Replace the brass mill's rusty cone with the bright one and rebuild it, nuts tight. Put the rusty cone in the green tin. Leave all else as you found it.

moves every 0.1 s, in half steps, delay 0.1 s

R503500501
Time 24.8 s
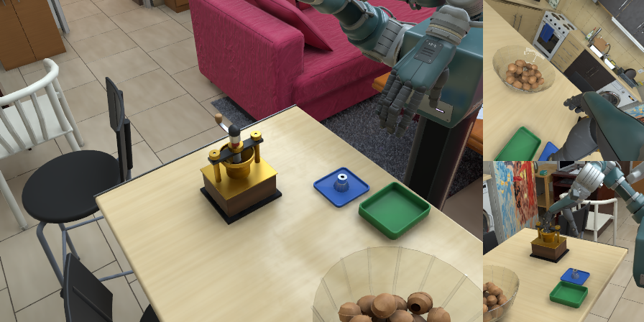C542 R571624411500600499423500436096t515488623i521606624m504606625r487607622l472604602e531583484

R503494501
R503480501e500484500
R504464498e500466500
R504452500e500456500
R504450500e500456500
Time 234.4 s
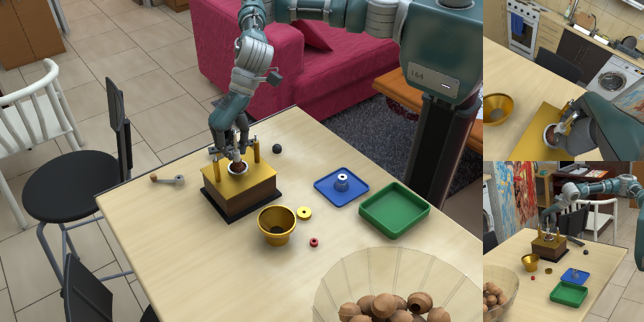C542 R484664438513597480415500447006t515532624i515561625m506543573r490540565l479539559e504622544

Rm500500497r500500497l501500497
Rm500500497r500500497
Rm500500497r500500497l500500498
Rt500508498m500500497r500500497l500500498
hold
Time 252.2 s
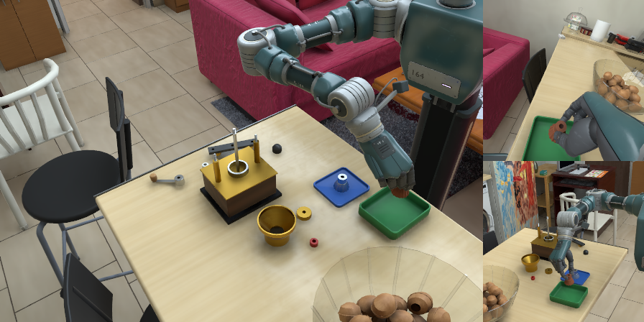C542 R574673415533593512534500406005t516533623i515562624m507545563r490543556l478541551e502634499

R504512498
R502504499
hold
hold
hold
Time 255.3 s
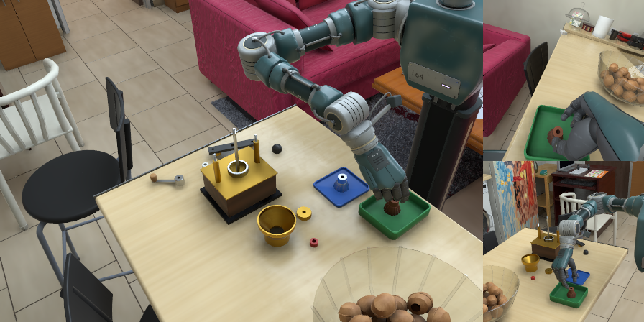C542 R573681418533593512534500406020t515523624i515571626m506543574r490540565l478539559e502639502

R504480498
R502490499
R502496499
hold
hold
hold
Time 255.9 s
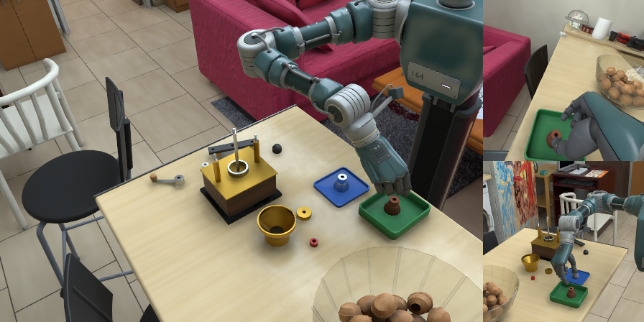C542 R573677417534593512534500406019t515523624i515571626m506543574r490540566l479539560e502636501

hold
hold
R504502500
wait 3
Rt500499501i500502500
Rt500492502i501510502m500501512
Rt500480502i503522501m499511532
Rt500471499i507528498m498540546
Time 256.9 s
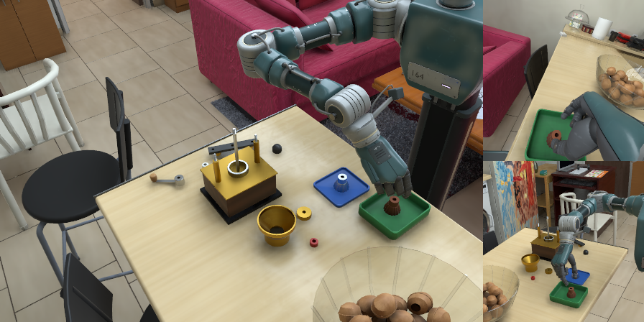C542 R573678418534593512534500406028t515518626i516578627m506543582r490540566l479539560e502636501

Rt500474497i506523497m501559536
Ri505514498m501545517
Rt500493498m502527502
hold
hold
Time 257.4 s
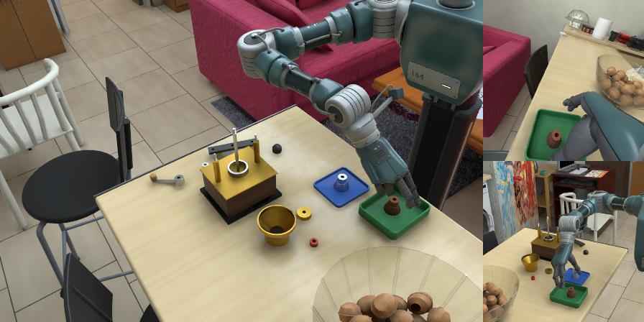C542 R573678418534593512534500406096t515488623i523605625m506603625r490540566l479539560e502636501

Rm500502500
hold
R502492499
R501480502t500505501i500498500m500498500
R486472513500498500500t500512502i500493501m500492501
R470470526500494500500t500516501i500489500m500487500e490480542
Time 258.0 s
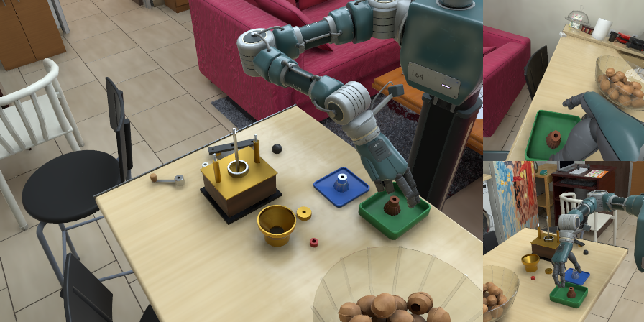C542 R573675418534593513534500406096t515491624i523602626m506605625r490540566l479539560e502635501

R449480543500490500500t500513500m500488500
R435492555500486500500t500510500i501496498m500489500
R430508560500486500500t500511500i501494499m500488500
R431518557500486500500t500514500i500489500m500488500
R442528548500486500500t500513500i500488500m500488500
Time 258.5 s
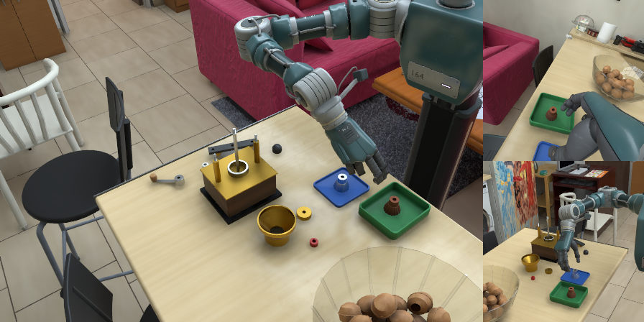C542 R557673431532593515543500410061t515511625i524588625m506585625r490540566l479539560e500634518

R455534537500488500500t500509500i500488500m500488500
R473536523t500502500i500489500m500495500
R486532513503496501500t500502500i500495500m500495500
R498522505t500499500i500499500m500499500e501502502
R503514501500500500500t501511497i499496499m500493498r500500499l500500499
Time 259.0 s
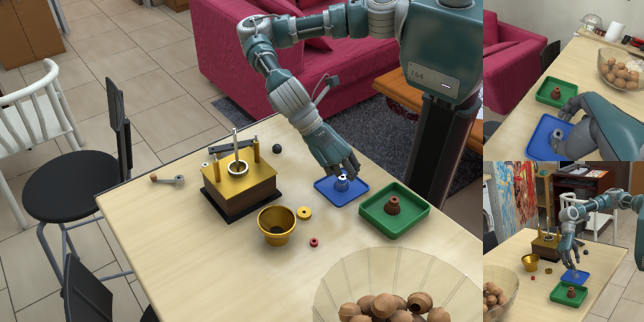C542 R548681438531593518550500413036t515522625i524573625m506573625r490540566l479539560e502638528

Rt500501500i500499500m500499500r501500500l500500499
Rt501510498i500494499m500495499r500500499l500500499
Rt499496501i500500501m500502501r500500501l500500501
Rl500500501
hold
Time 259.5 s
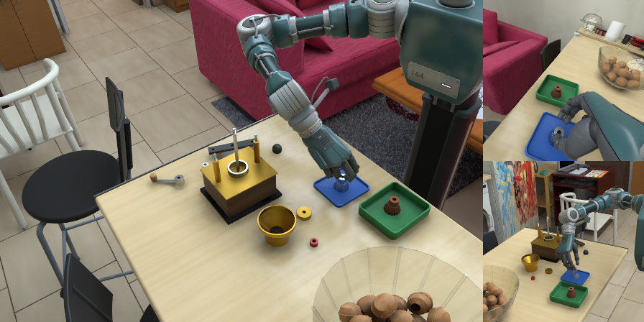C542 R548682438531593518550500413027t515527624i523570625m506569625r490540566l479539559e502638529

R502508499
R501520497t500499500
R501528497
R502528499
R503522501
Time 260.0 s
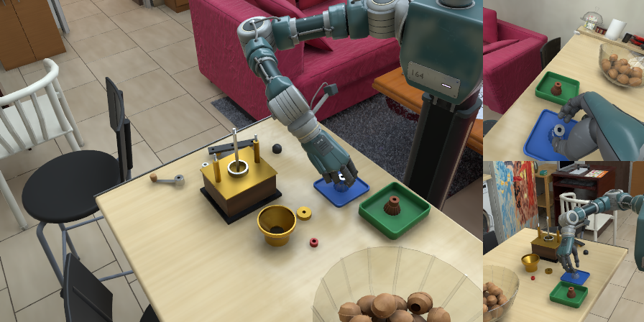C542 R547687438531593518550500413033t515523624i523571626m506571625r490540567l478539560e502640528

R503514501
hold
hold
Rt500501500i500497499m500499500
Rt500506500i500492499m500493500
Rt500511500i500489500m500488500
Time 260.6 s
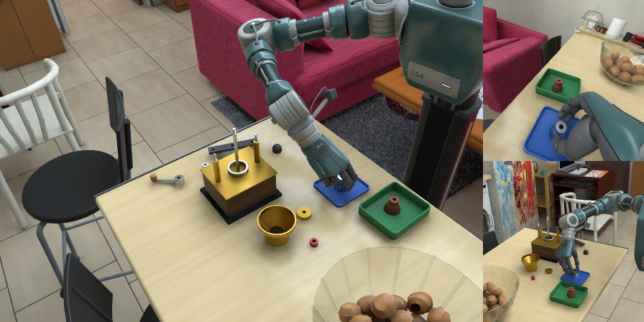C542 R547689438531593518550500413032t515523624i523570626m506571625r490540567l478539560e503641529

Rt500503500i500499500m500499500r500500499l500500499
Ri501500500m500499500l501500500
Rt501502499i500497499m500497499
Rt501510498i499492499m500492498r500500498l500500498
Rt502516496i499491498m499491497r500500497l500500497
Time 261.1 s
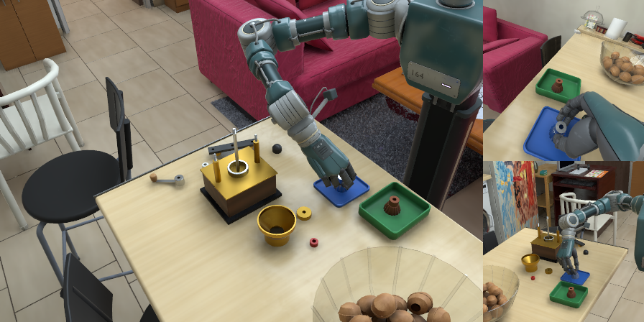C542 R547689438531593518550500413019t515529624i524563625m506563625r490540566l479539560e503641529

Rt501516495i499492498m499492497r500500497l501500497
Rt501516495i499492497m499492497r500500497l501501497
Rr500500497
Rr500500497l500500498
Rm500492497r500500497l500500498
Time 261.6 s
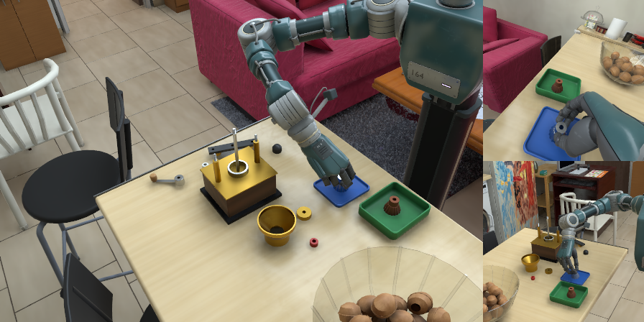C542 R547689438531593518550500413014t515531624i524560625m506561625r490540561l479540555e503641529

hold
R504490498r500501497l500501498
R504476498
R500454500500506500500
R492432501500512500500r499501499l500501499
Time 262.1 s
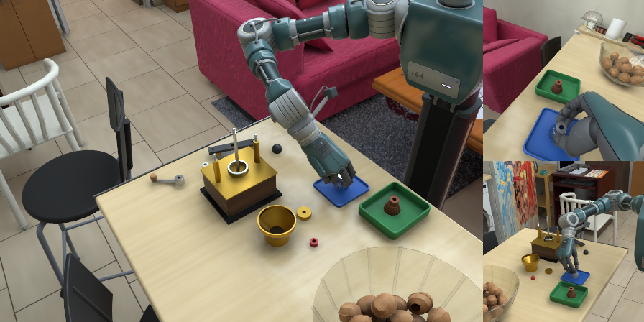C542 R547687438531593518550500413014t515531624i524560625m506561625r491541557l479540552e502640528

R486424502500522500500e497460523
R478428501501532502500
R474434501501536502500r500502499
R470436502500536500500
R466440502500536500500
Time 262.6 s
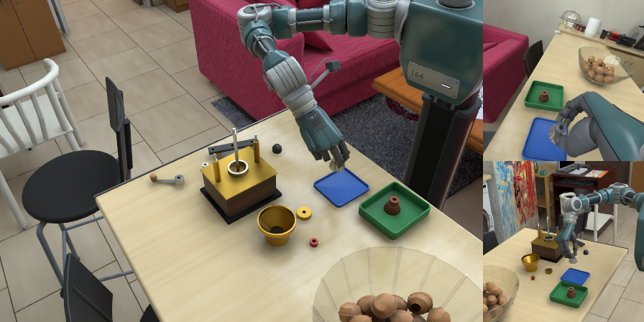C542 R543669438534593511529500404014t515531624i524560625m506561625r490542556l478541551e502631535

R464444503500538500500
R461446502500538500500
R459448501500538500500
R457450502501536502500
R455452503501536502500
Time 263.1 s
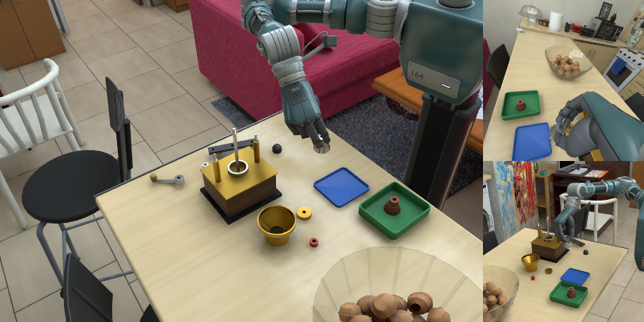C542 R532655438536593498495500400014t515531624i524560625m506561625r490543556l478541551e504625543

R452454502500538500500e507476516
R452456502500538500500e507474515
R451458502500538500500
R451458502501536502500
R448460501501536502500
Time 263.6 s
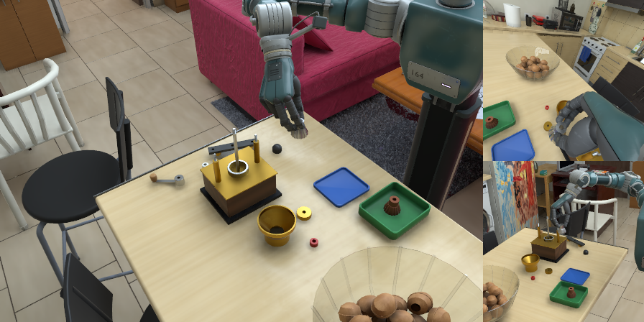C542 R519643439534593486462500408014t515531624i524560625m506561625r490543556l478541551e506619548

R447462499501538502500
R446466502500538500500
R444468503500536500500
R444470501501536502500
R441472500501538502500
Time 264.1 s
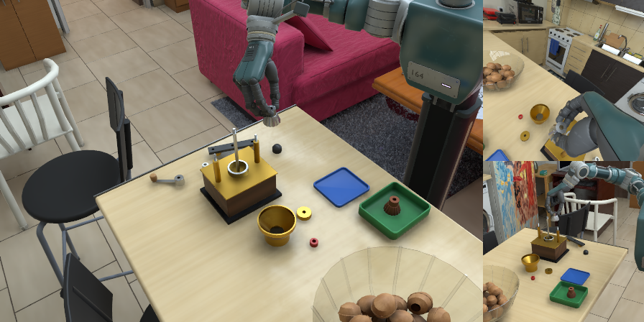C542 R503634439527593476433500426014t515531624i524560625m506561625r490543556l478541551e506615547

R439480501501534502500
R437488502500526500500
R450500500500516500500
R468514501501508502500
R487516499
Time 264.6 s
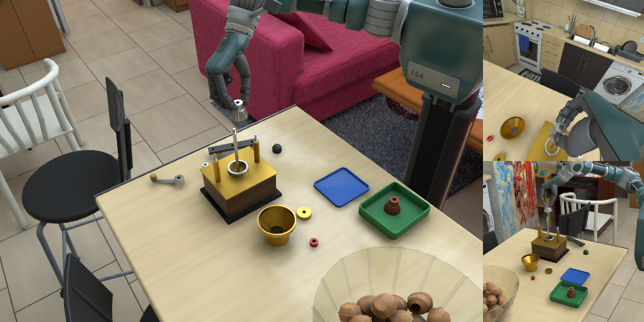C542 R487630439520593470416501446014t515531624i524560625m506561625r490543556l478541551e505614545

R497512499
hold
hold
hold
hold
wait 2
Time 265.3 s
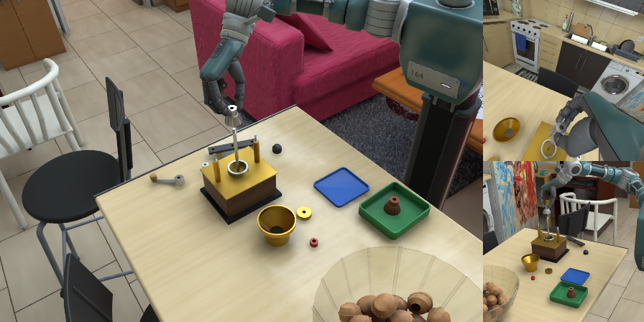C542 R484633439519593470415500447014t515531624i524560625m506561625r490543556l478541551e505615545

R504496500
hold
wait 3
R502504499
R504508498
R504508500
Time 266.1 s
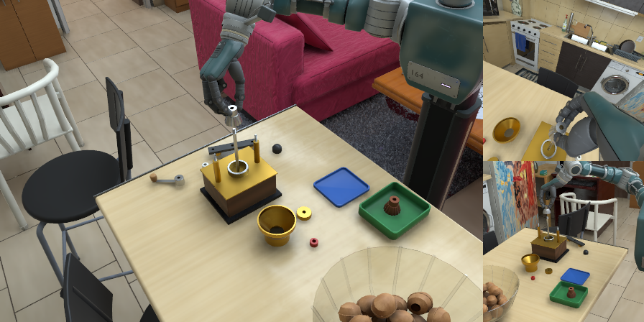C542 R484633439519593470415500447014t515531624i524560625m506561625r490543556l478541551e505615545

R504508500
R502508499
R504508498
R504508498
R504510500
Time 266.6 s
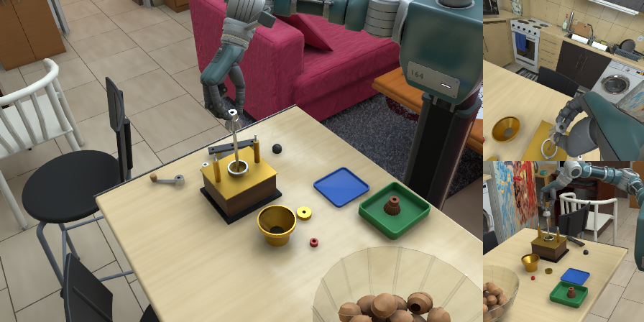C542 R484635439519593470415500447014t515531624i524560625m506561625r490543556l478541551e505616545

R503510501
R503510501
R504508498
R504508498e502496504
hold
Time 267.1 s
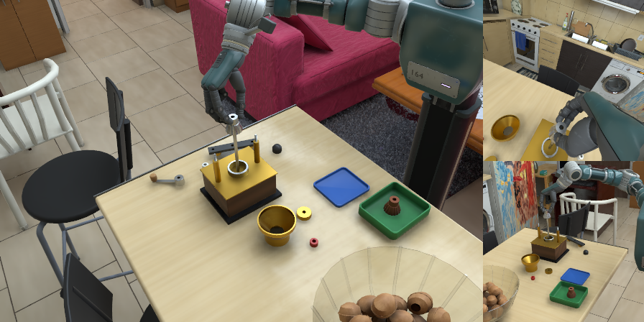C542 R484638439519593470415500447014t515531624i524560625m506561625r490543556l478541551e505617546

hold
hold
R503512501
R503526501
R504542500
